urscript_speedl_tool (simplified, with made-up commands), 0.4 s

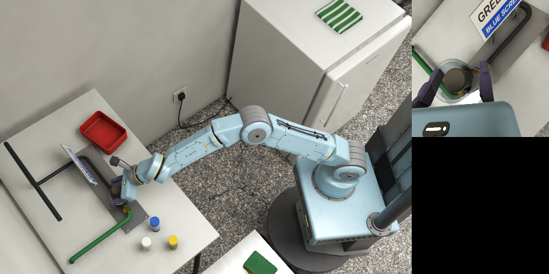R -231 1477 639, -78 62 0, 0 0 100, 67. Base. Camera 1583, 4 87 49, 100 -5 0

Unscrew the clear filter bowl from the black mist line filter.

speedl(in_tool([-0.019, 0.002, -0.026, -0.79, 0.02, 0.62]), a=5)
rq_move(19)
set_base([0.000, 0.000, 0.000])
